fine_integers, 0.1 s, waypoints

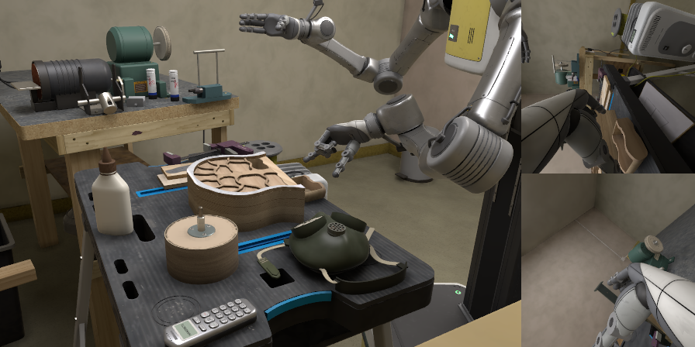R 624 -242 405, 49 87 1, 87 -49 11, 104, tips 9 -10 133, 25 112 135, 7 113 135, -11 113 131. L 463 81 72, 64 37 -67, -54 84 -5, 74, tips 9 10 133, 16 -112 134, 7 -47 80, -11 -44 71. Camera 604 1146 458, 1 -93 -36, -100 -2 0
62409,-24166,40470,-15411,-10171,-16524,10370,876,-995,13308,2489,11223,13493,653,11267,13535,-1138,11306,13135,46320,8071,7211,-6844,22156,2339,7362,872,1027,13295,1617,-11176,13435,683,-4733,8044,-1075,-4352,7100

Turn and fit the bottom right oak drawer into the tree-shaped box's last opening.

62443,-24187,40433,-15407,-10181,-16535,10370,877,-993,13308,2491,11221,13493,655,11266,13535,-1140,11305,13136,46604,8296,6249,-6811,21837,2428,7336,905,1041,13322,1615,-11185,13472,685,-4735,8014,-1075,-4338,7042
